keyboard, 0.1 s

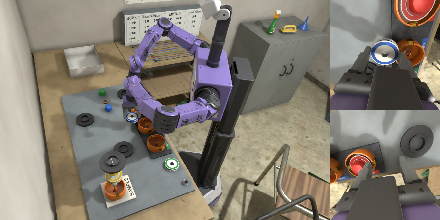R -103 971 1169, -9 100 -4, -37 1 93, 68. L -89 971 978, -1 100 0, 99 1 16, 67. Base. Camera 1078, 6 68 73, 100 -9 0

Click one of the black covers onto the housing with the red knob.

R> a12 f9 w20 i1 l1 L> d18 f1 s1 q3 x10
